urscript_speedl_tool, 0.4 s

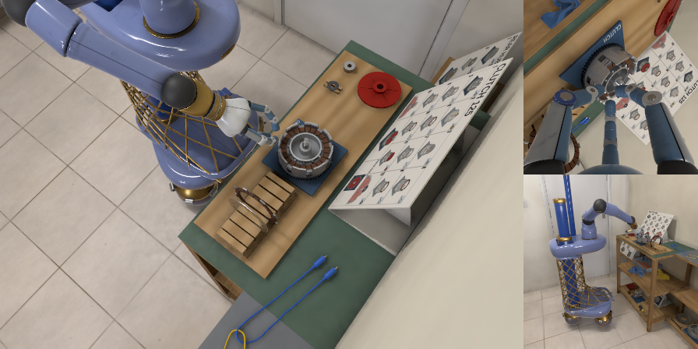R -22 907 520, 75 66 -5, 65 -75 -10, 19, tips 0 -19 147, 14 8 146, -15 8 146. Base. Camera 1838, -4 91 41, 100 5 0

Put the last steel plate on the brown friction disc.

speedl(in_tool([-0.116, -0.042, -0.154, 0.11, -0.39, -1.09]), a=5)
rq_move(221)
set_thumb([0.000, 0.003, -0.001])
set_index([0.000, 0.000, 0.000])
set_middle([0.000, 0.000, 0.000])
set_base([0.000, 0.000, 0.000])
